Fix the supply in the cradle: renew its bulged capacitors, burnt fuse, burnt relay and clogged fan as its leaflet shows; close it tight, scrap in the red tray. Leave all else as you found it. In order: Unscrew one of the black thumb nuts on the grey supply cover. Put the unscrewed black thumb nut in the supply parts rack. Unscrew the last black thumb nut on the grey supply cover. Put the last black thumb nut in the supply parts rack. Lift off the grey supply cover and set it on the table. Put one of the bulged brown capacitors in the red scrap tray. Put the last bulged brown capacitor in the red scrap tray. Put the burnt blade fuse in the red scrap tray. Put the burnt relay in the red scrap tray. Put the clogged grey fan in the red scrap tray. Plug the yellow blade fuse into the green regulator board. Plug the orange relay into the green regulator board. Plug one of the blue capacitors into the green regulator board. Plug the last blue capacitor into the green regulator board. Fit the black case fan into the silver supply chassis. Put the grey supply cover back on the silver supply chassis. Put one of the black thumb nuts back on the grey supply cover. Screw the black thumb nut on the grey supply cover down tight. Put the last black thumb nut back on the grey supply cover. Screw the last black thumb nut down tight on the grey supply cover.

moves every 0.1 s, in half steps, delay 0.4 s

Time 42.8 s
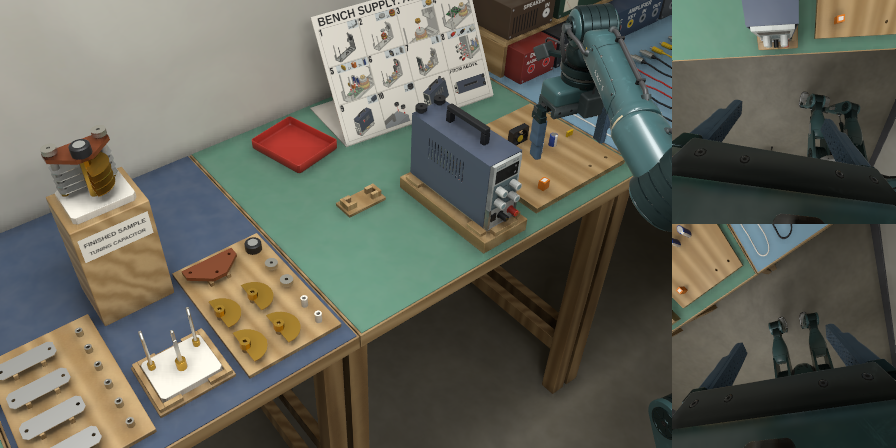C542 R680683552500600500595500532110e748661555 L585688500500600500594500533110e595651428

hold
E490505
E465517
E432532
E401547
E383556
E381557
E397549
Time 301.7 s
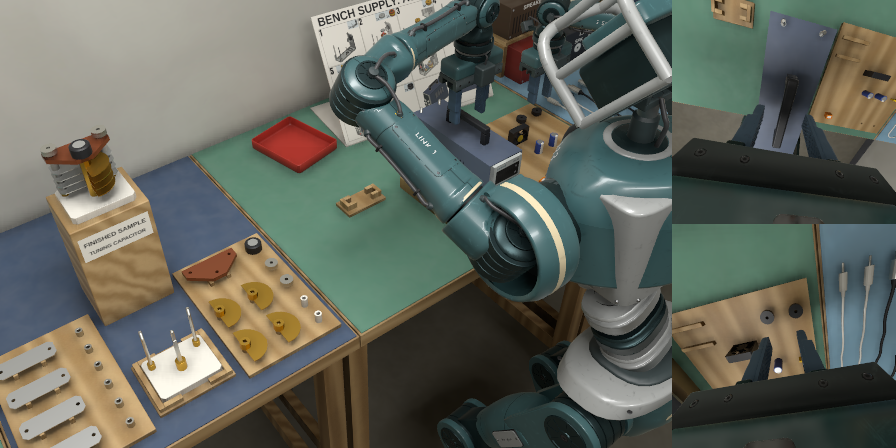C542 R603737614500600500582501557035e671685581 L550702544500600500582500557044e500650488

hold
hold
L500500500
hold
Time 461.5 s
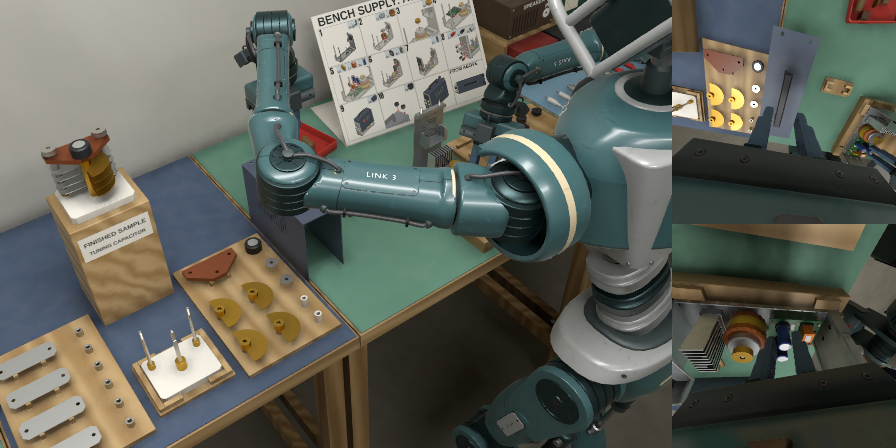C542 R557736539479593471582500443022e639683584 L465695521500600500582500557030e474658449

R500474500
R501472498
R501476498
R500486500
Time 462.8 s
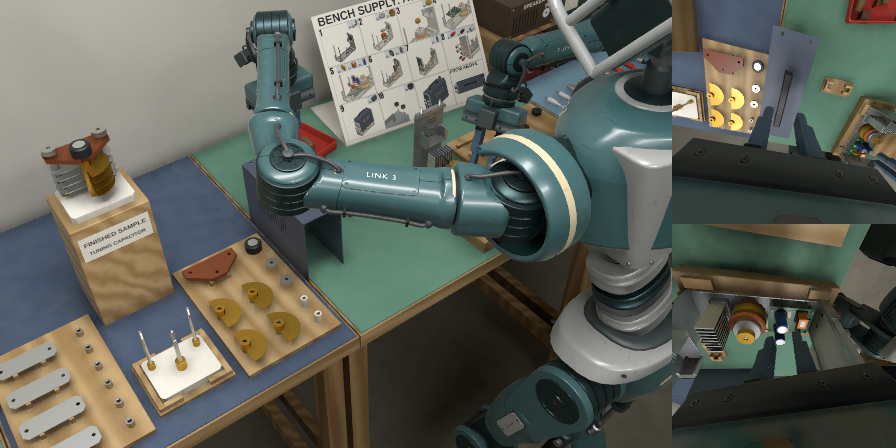C542 R559727541480594471582500443028e640678585 L465695521500600500582500557030e474658449

R537494545511472495500
R534500543509470494504
R533504544509468497500
R533504544509468497504
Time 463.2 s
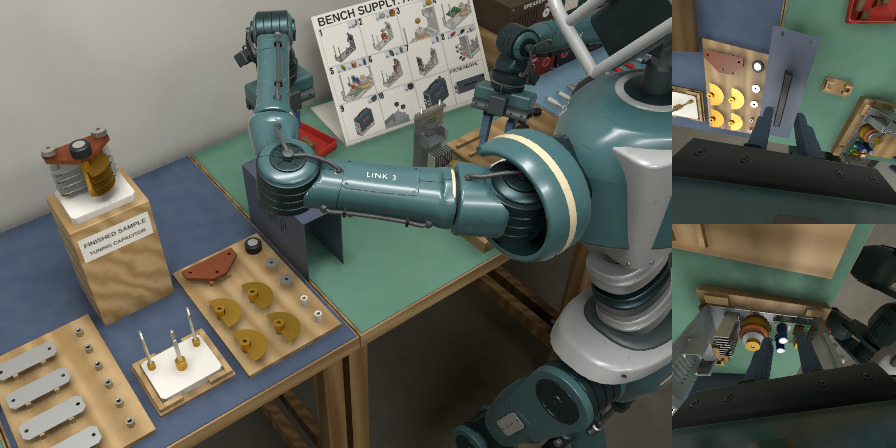C542 R566723549486596476587501451036e647674585 L465695521500600500582500557030e474658449

R533506547511468495500
R530508548509468497503
R527510545508468498500
R523512545507468500500e518494498
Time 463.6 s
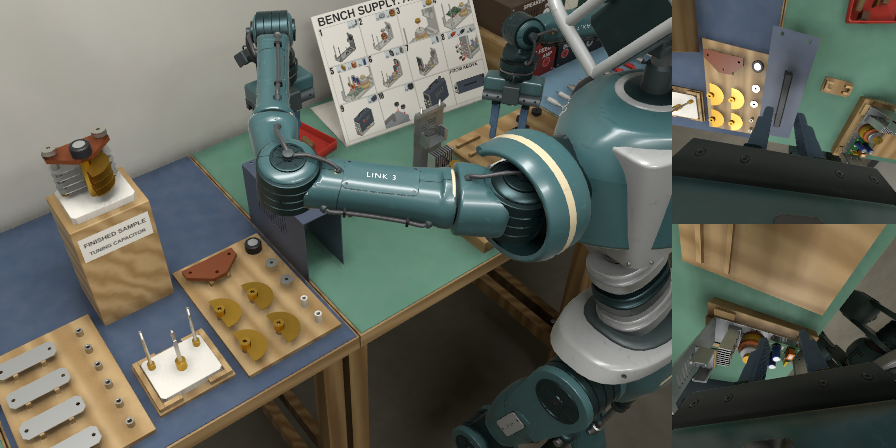C542 R574723559494598481596501473045e652673585 L465695521500600500582500557030e474658449

R519514550507468500500
R518516551509468501505
R518516551508468503500
R519516547506468502503
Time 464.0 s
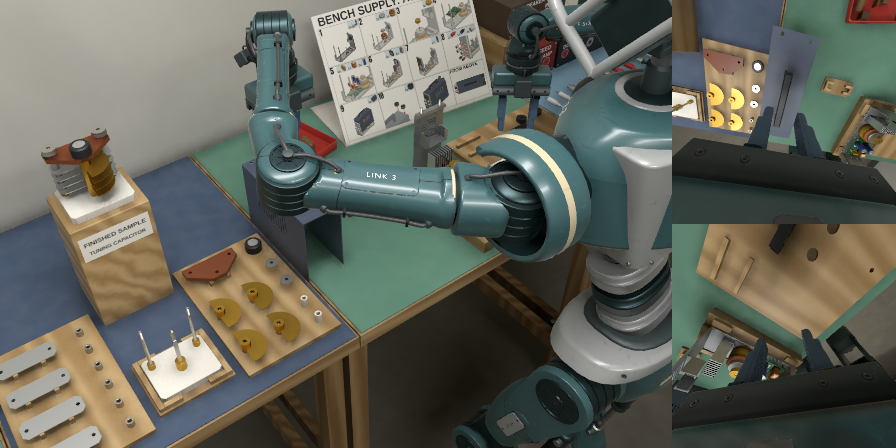C542 R581725569499599487600500498048e656672585 L465695521500600500582500557030e474658449

R517518546507468500500
R518518544509468501503
R515520545508468503500
R512524542506468502500
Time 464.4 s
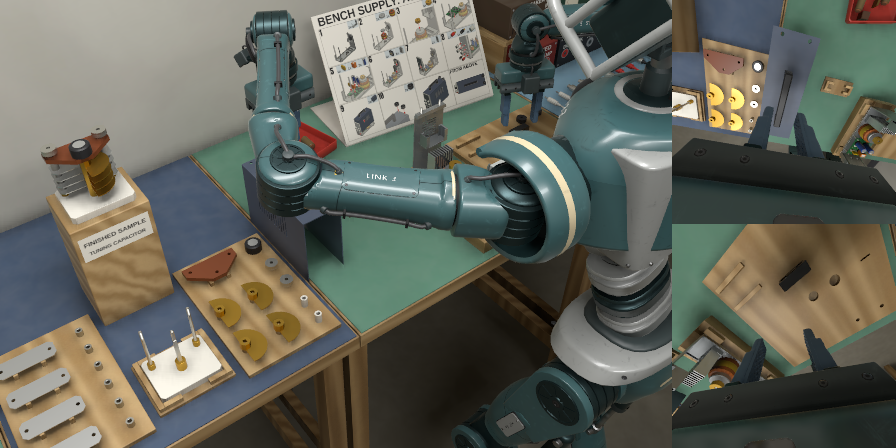C542 R585728580500600492598501522056e660672584 L465695521500600500582500557030e474659449

R509528533504474501500
R506532519503482499500
R503532509502490501500
R499526502502494501500
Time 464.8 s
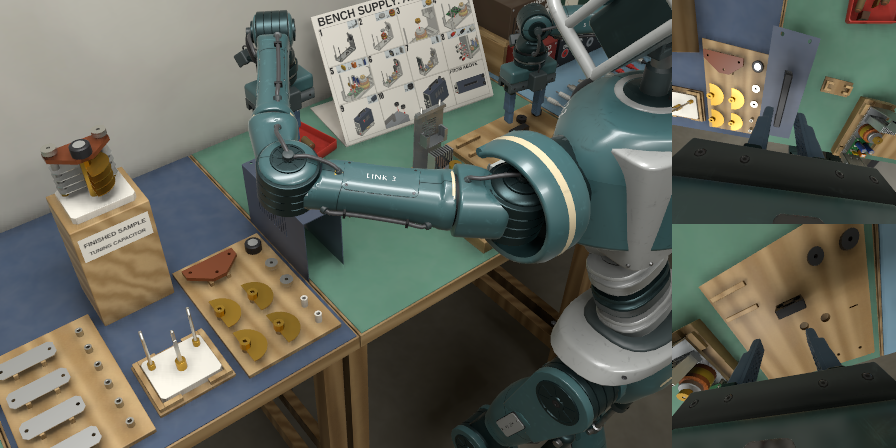C542 R588733590500600498589501545059e663674583 L465695521500600500582500557030e474659449

R497514501
R498504499500498500500
R500500500
hold
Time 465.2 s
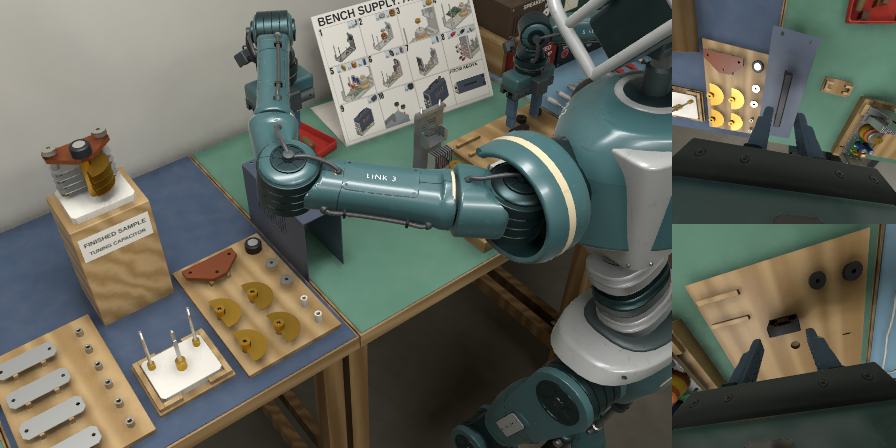C542 R589740594500600500583500556059e663676583 L465695521500600500582500557030e474659449

hold
R500504500
R502508501500502500503
R502510501
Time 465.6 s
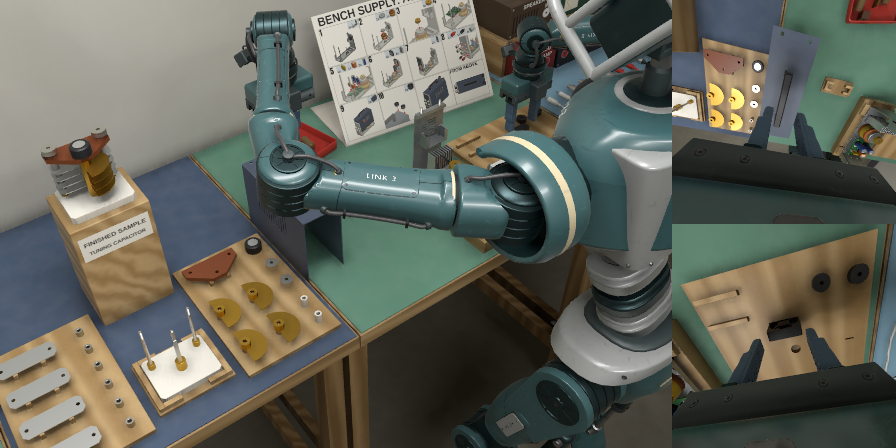C542 R589741594500600500582500557059e663676583 L465695521500600500582500557030e474659449

R503510499500500500496
R503510499
R502510501
R500512500
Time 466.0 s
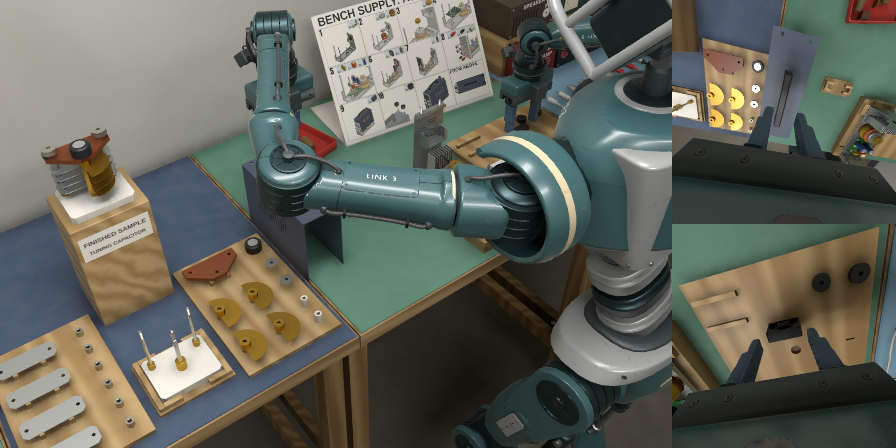C542 R589742594500600500583500556062e663677583 L465695521500600500582500557030e474659449

R498512499
R498512499
R500512500
R500510500
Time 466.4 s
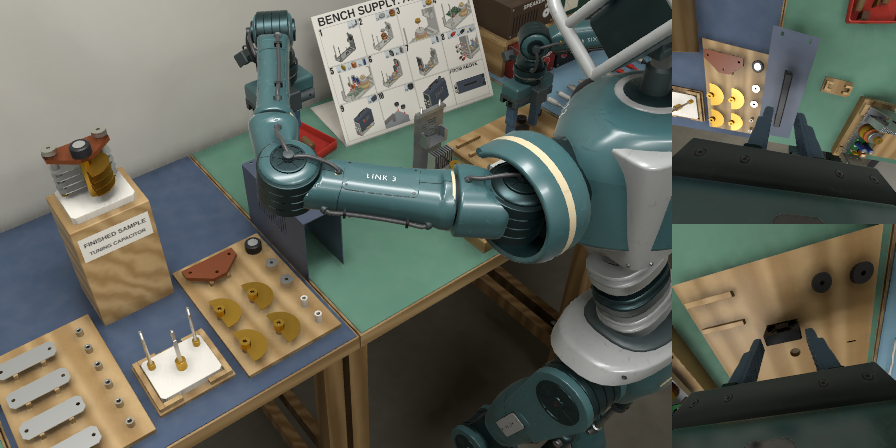C542 R590745594500600500582500557058e663678583 L465695521500600500582500557030e474659449

R498506499
hold
hold
R502502501
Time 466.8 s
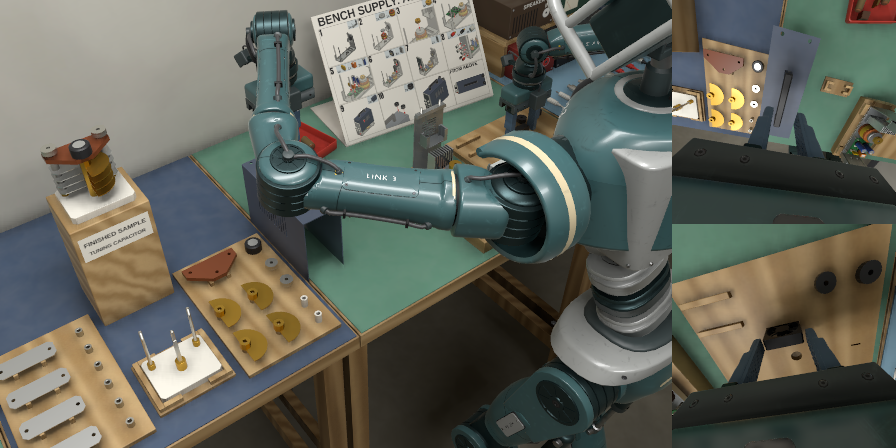C542 R590747594500600500582500557058e663679583 L465695521500600500582500557030e474659449

R503502502
R503502502
R502502501
hold
R500500500500500500460
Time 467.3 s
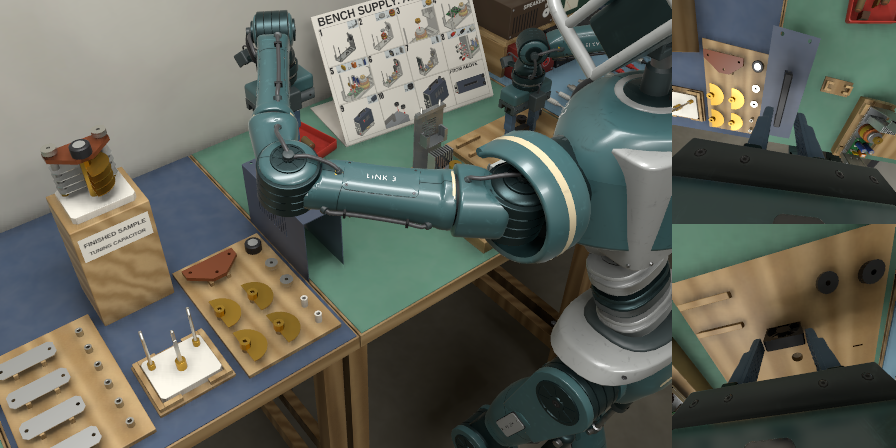C542 R590748594500600500582500557058e663679583 L465695521500600500582500557030e474659449

R500500500500500500460
R500500500500500500460
R500500500500500500460
R500500500500500500490
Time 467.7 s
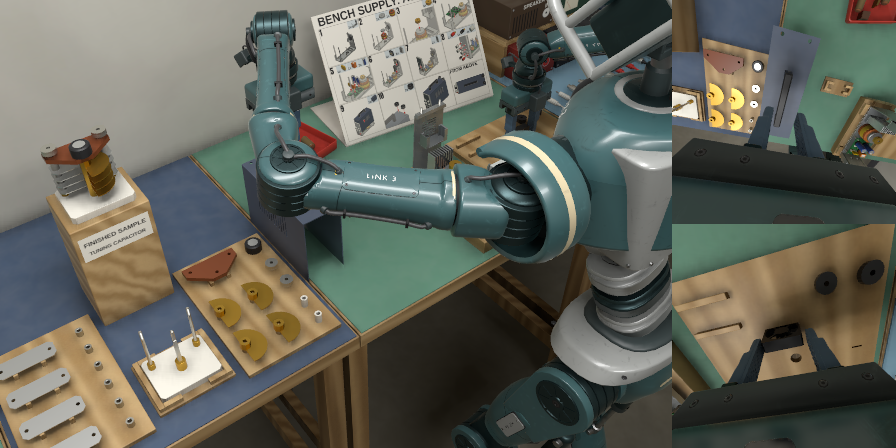C542 R590748594500600500582500557058e663679583 L465695521500600500582500557030e474659449

R500500500500500500490
R500500500500500500490
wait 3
R500498500
R503496499
hold
R502496501
R501494498
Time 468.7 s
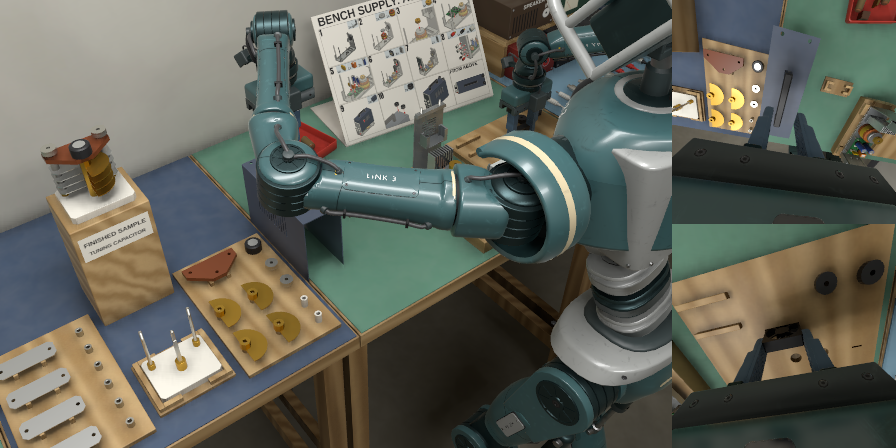C542 R590748594500600500582500557049e663679583 L465695521500600500582500557030e474659449

R501492498
R499492497
R499492497
R498486499
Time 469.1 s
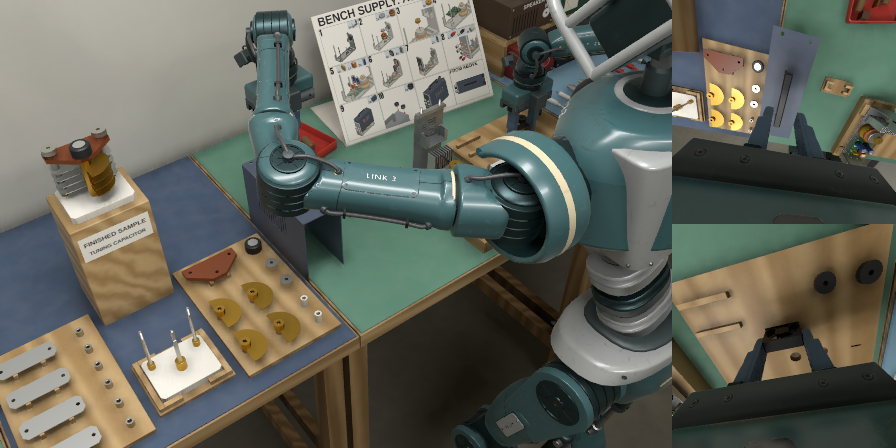C542 R590747594500600500582500557049e663679583 L465695521500600500582500557030e474659449

R500480500e502486501
R500476500
R500472500
R498462499
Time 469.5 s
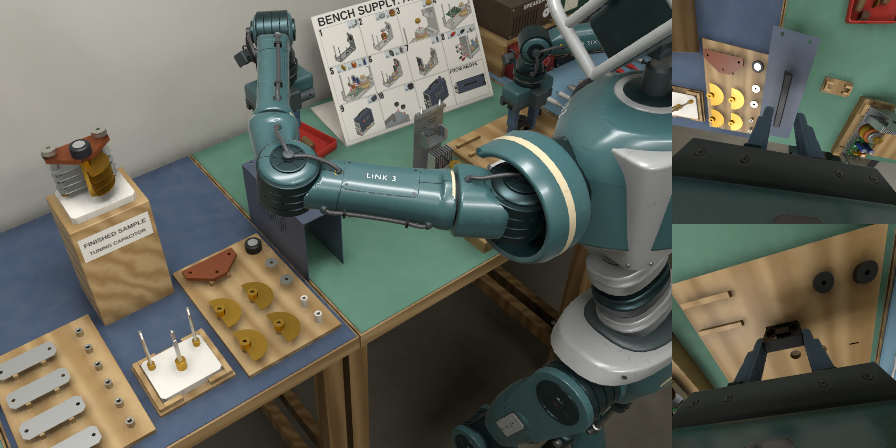C542 R590745594500600500582500557049e663678583 L465695521500600500582500557030e474659449

R493448495499500502500
R486434493
R478428490
R468432483
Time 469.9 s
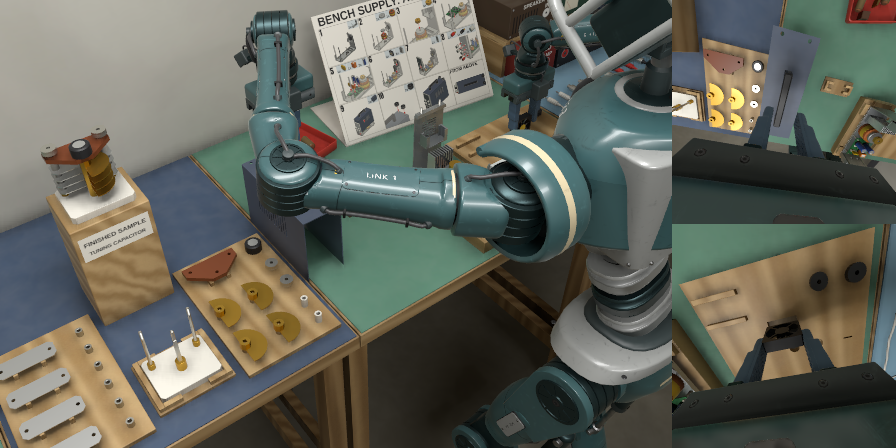C542 R590738594500600500582500557049e664675583 L465695521500600500582500557030e474658449

R462444474
R452454464
R443460456
R439462455
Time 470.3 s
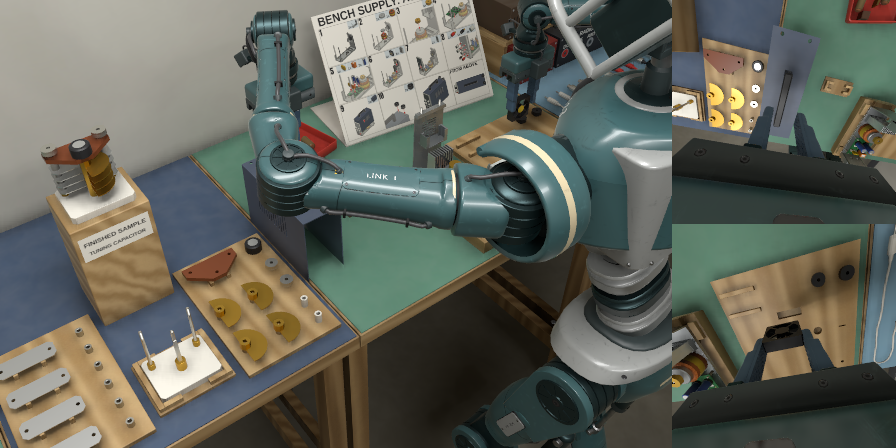C542 R585723591499600500582501557049e660670584 L465695521500600500582500557030e474658449

R437464457e436476502
R437468457
R437472457
R435482457
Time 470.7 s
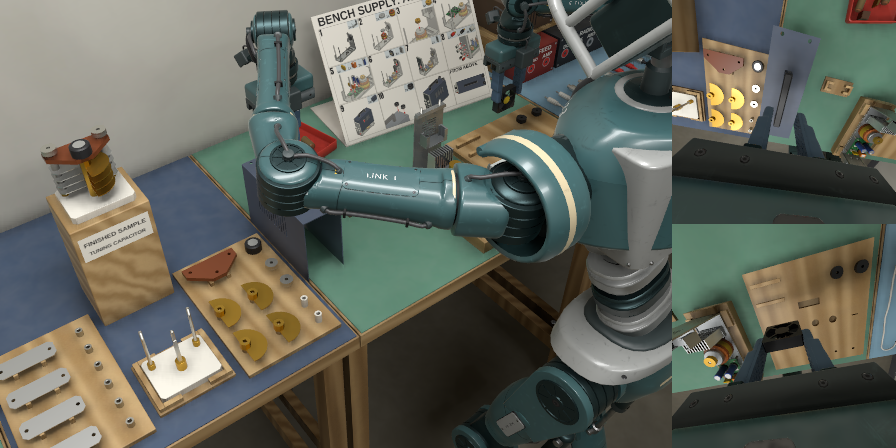C542 R573714582500600500582501557049e648666586 L465695521500600500582500557030e474658449

R435494457
R433498456
R432500458
R439500462
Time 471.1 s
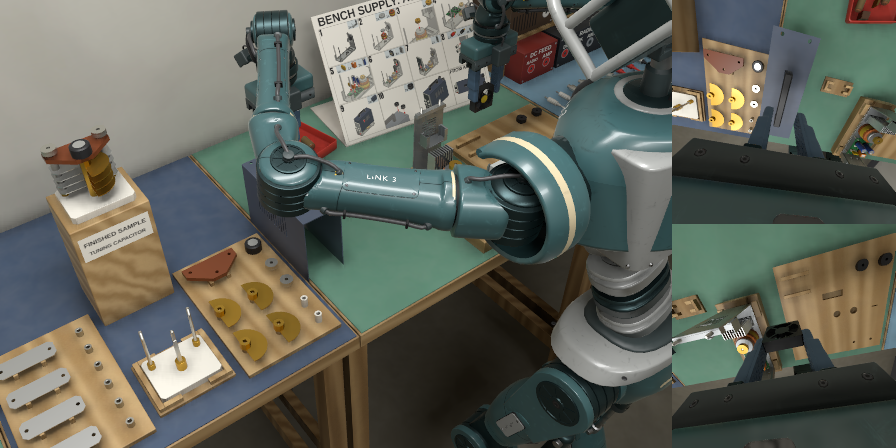C542 R559708573500600499582500557049e633662585 L465695521500600500582500557030e474659449

R451502469
R463500477
R474500485
R486498493
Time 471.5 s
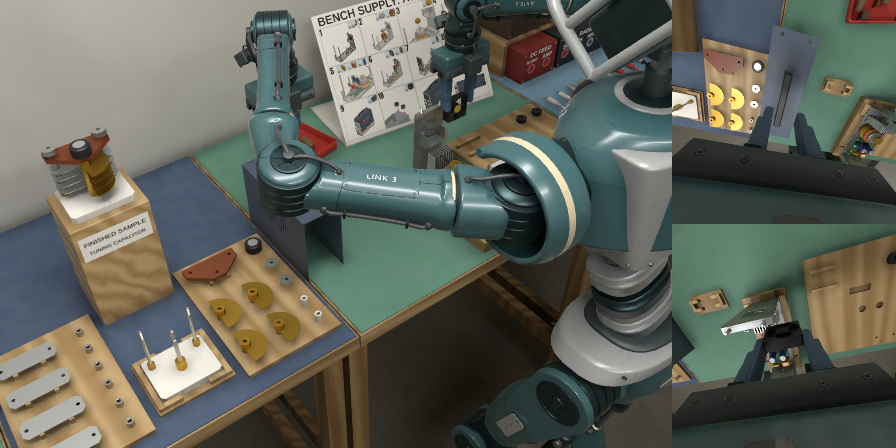C542 R545708564500600499582500557049e618661581 L465695521500600500582500557030e474659449

hold
R500500500
hold
hold
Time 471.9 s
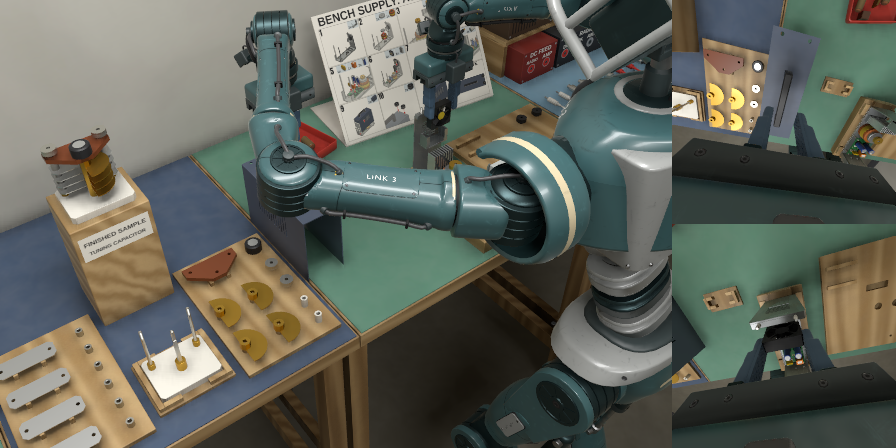C542 R539708560500600499582501557049e612661578 L465695521500600500582500557030e474659449

R502502501
R502504501
R499506502
R496506502
R496508502
R498508503501500498500
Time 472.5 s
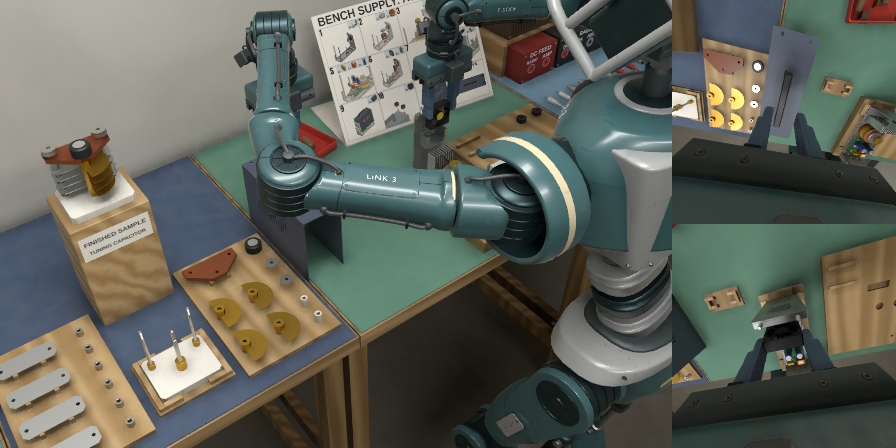C542 R539708560500600499582501557049e612661578 L465695521500600500582500557030e474659449

R499508504
R501506503
R501506503
R499506502
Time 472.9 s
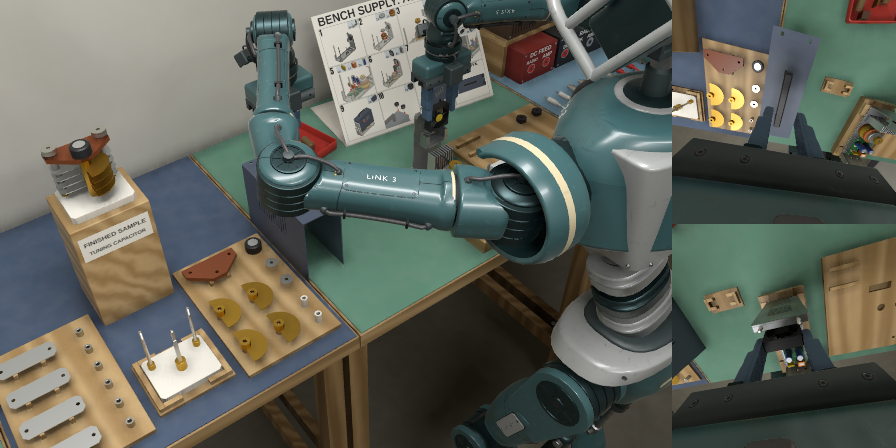C542 R538710560500600499582501557049e611662578 L465695521500600500582500557030e474659449

R500504500
hold
hold
hold
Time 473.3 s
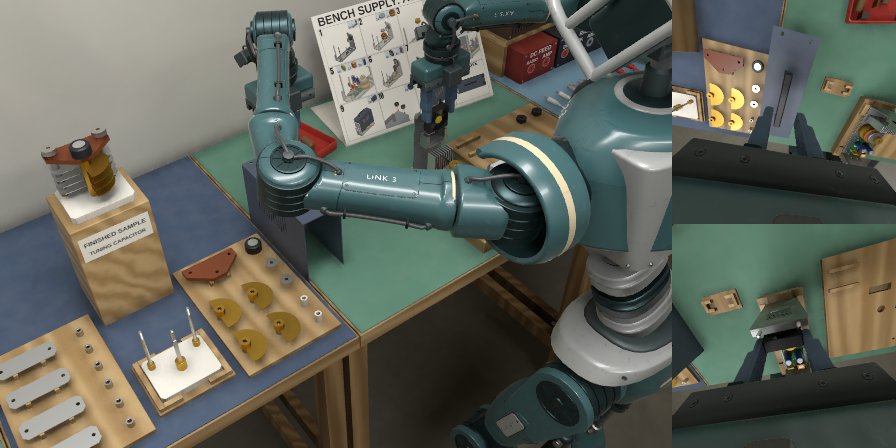C542 R538711561500600500582500557049e611663578 L465695521500600500582500557030e474659449

R499500502
hold
R497500501
hold
R497500501
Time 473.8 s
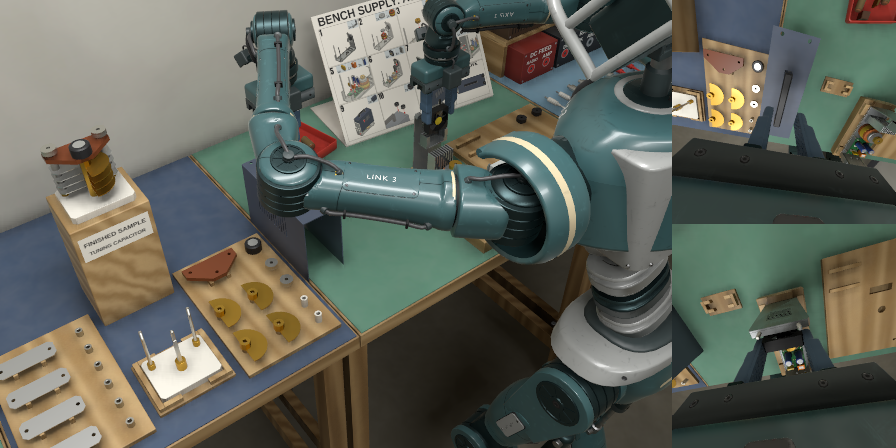C542 R538712561500600500582500557049e611663578 L465695521500600500582500557030e474659449

hold
hold
R501502498
R501504498
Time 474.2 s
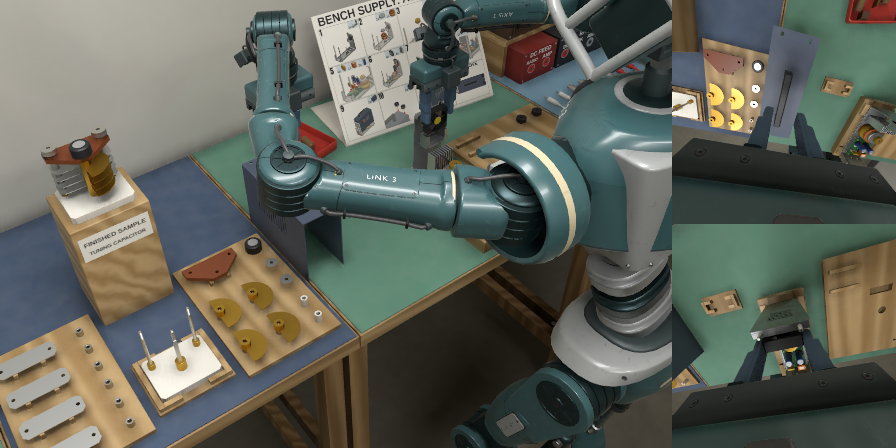C542 R538712561500600500582500557049e611663578 L465695521500600500582500557030e474659449

hold
R500502500
R500502500
R501504498
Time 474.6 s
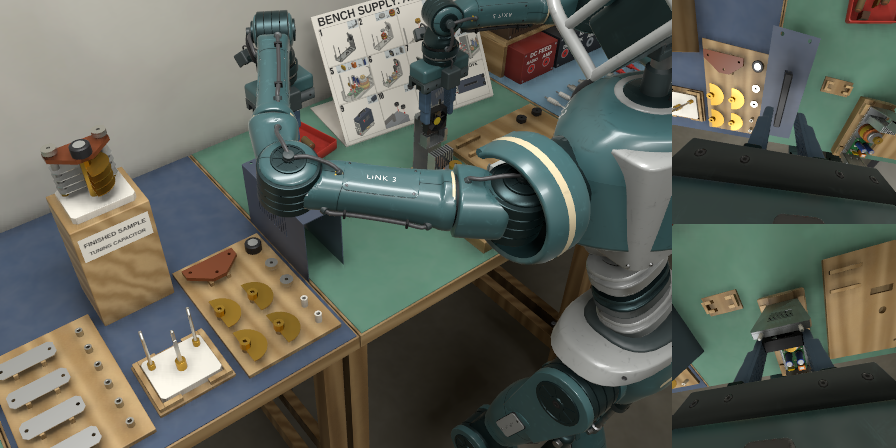C542 R538712561500600500582500557049e611663578 L465695521500600500582500557030e474659449

R501504498
R500504500
R500506500
R500508500
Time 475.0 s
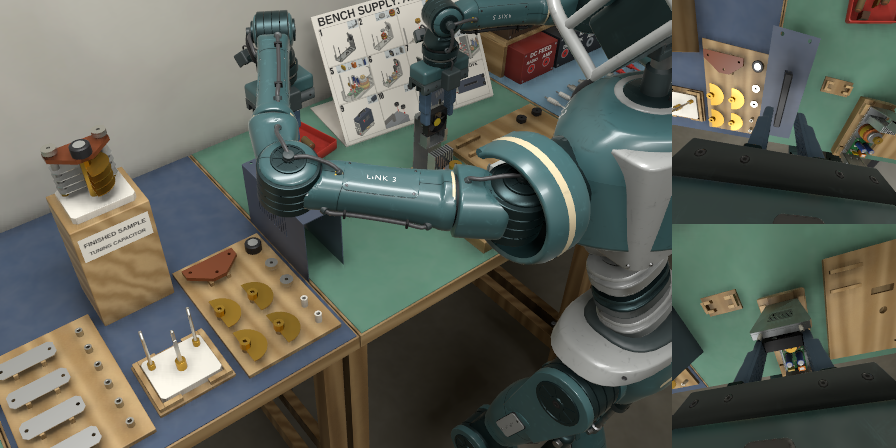C542 R538713561500600500582500557049e611663578 L465695521500600500582500557030e474659449

R500500500
hold
hold
hold
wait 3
